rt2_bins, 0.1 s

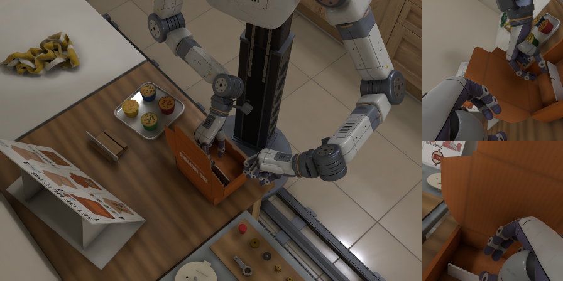R 385 73 880, 22 33 -92, 93 -37 9, 21, tips 15 29 125, 24 65 125, 7 65 125, -10 40 66, -21 39 60. L 444 235 999, 35 -30 -89, 6 95 -30, 24, tips 15 -27 125, 24 -66 125, 6 -66 125, -10 -40 66, -22 -39 60. Base. Camera 1037 437 2164, -46 -27 -85, -50 87 0

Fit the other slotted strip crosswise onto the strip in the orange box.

0 124 111 132 129 128 129 197 128 128 128 128 128 128 128 128 128 128 128 128 128 128 128 128 128 128 128 128 128 192 128 128 128 128 128 128 128 128 128 128 128 128 128 128 128 128 128 128
